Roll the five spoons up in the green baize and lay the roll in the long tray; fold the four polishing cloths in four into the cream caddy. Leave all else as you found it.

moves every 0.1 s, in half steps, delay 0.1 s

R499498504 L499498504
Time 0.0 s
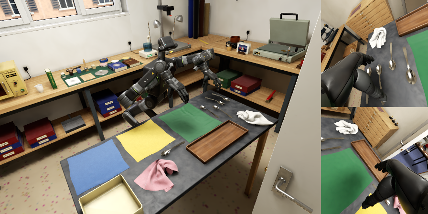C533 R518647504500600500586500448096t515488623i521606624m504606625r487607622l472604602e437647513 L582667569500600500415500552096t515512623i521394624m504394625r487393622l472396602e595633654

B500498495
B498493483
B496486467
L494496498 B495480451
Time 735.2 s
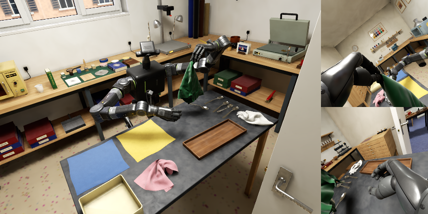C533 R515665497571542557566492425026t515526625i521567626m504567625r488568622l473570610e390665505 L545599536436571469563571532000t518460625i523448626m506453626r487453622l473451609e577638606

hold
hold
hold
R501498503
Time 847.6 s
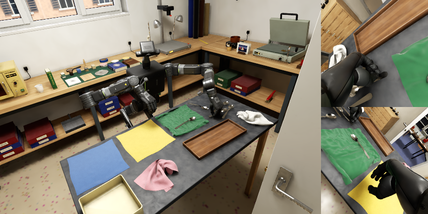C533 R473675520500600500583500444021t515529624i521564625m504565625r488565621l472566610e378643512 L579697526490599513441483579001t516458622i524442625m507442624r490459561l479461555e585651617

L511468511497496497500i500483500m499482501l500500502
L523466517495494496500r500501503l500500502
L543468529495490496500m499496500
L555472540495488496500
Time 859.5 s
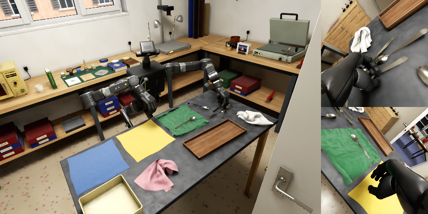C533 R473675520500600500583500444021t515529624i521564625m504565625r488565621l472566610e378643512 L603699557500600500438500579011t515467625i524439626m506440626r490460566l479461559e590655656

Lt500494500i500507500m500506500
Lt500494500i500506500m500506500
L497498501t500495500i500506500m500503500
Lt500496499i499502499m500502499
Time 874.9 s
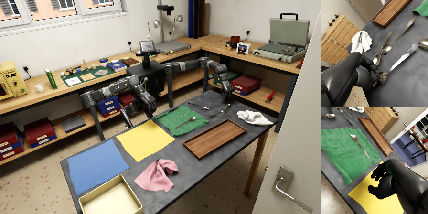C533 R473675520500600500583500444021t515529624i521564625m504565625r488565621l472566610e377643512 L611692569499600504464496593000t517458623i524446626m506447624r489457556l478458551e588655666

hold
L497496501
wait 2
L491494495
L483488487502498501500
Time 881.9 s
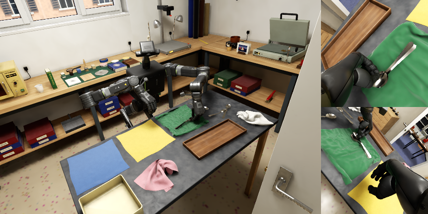C533 R473675520500600500583500444021t515529624i521564625m504565625r488565621l472566610e378643512 L544696517482594530469466589000t518456622i521445626m507448625r489457556l478458551e574650598

hold
hold
Lt499481491
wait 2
Lt499490496i500509497m499503499
Lt501500500i501500500m500501500
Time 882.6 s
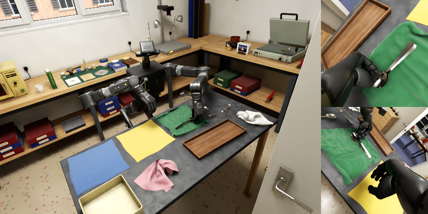C533 R473675520500600500583500444021t515529624i521564625m504565625r488565621l472566610e378643512 L544696517482594530469466589000t518456622i521445626m507448625r489457556l478458551e574650598

Lt500501500i500499500m500499500
Lt500501500i499498500m500498500
Lt499501499m500498499
Lt500502499i499498499m500497499
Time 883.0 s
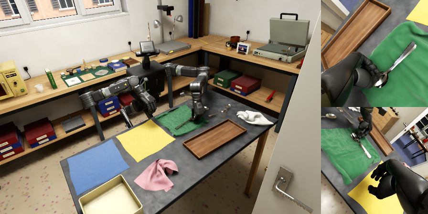C533 R473675520500600500583500444021t515529624i521564625m504565625r488565621l472566610e378643512 L544696517482594530469466589000t518459622i521443626m507445625r489457556l478458551e574650598

Lt498510501i500492500m500490500r500501502l500501501
Lt498512502i501493500r500502506l501502505
Lt498509502m500493501r500501505l500501504
Lt498504501i502499499r500501503l500501503
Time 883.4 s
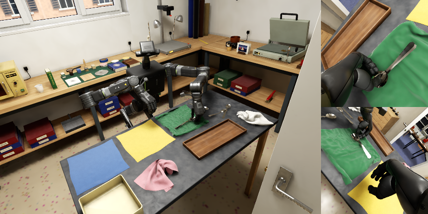C533 R473675520500600500583500444021t515529624i521564625m504565625r488565621l472566610e378643512 L544696517482594530469466589017t517468623i521436626m507436625r490459560l478460554e574650598

Lr500500502l500500502
hold
Li501500500r500500502l501500502
Lr500500502
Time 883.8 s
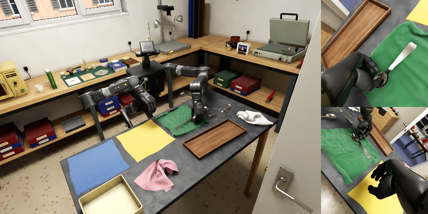C533 R473675520500600500583500444021t515529624i521564625m504565625r488565621l472566610e378643512 L544696517482594530469466589019t515470624i523436625m507436625r490459563l478460557e574650598

Lr500500502l501500502
Lr500500502
hold
Lr500501501l500501501
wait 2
Lt500501500
L499494502499500497500e499490502
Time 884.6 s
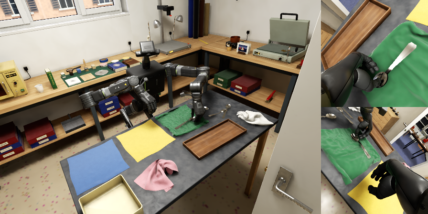C533 R473675520500600500583500444021t515529624i521564625m504565625r488565621l472566610e378643512 L544696517482594530469466589019t515470624i524436625m507436625r490460566l478461560e574650598

L499490502497500497500
L501486503495500496500
L504482506495500496500
L507478509493498495500
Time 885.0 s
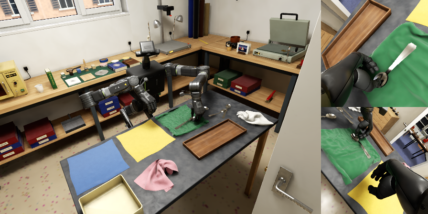C533 R472675520500600500583500444021t515529624i521564625m504565625r488565621l472566610e378643512 L544695517484595528469468589020t515471624i524436625m507436625r490460566l478461560e574648599

L514476514491492495500
L522474521490488492500
L530472528489484489500
L534470534487482489500
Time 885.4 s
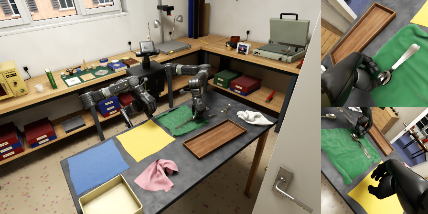C533 R473675520500600500583500444021t515529624i521564625m504565625r488565621l472566610e378643512 L547691518487596523464474589020t515471624i524436625m507436625r490460566l478461560e576646602

L532474534489482489500
L527478530491486490500
L520484520494490493500
L514488514497492497500
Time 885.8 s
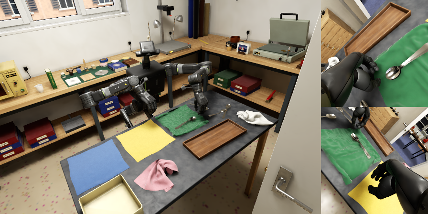C533 R473675520500600500583500444021t515529624i521564625m504565625r488565621l472566610e378643512 L554686524492599513451485586020t515471624i524436625m507436625r490460566l478461560e581643611

L508492507
hold
hold
hold
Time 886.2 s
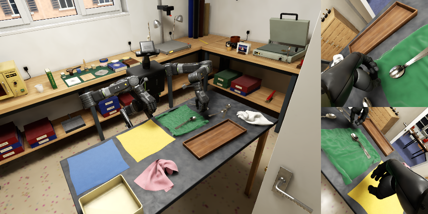C533 R473675520500600500583500444021t515529624i521564625m504565625r488565621l472566610e378643512 L555685525493599512449486585020t515471624i524436625m507436625r490460566l478461560e581643611

L502498507498504499500t500506500i500493500m500494500
L503500510498508499500t500511500i500488500m500489500
L507500515498516499500e509500521
L509500521498524499500i500494500
L514500526496530499500
